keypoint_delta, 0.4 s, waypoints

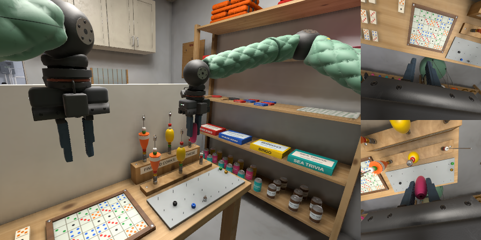R 53 196 592, 0 100 0, 77 0 64, 26. L -189 144 300, 0 100 0, 77 0 63, 24. Camera 401, 1 25 97, 100 -3 0

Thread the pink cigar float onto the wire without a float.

R543433595503500502497500496 L500500500
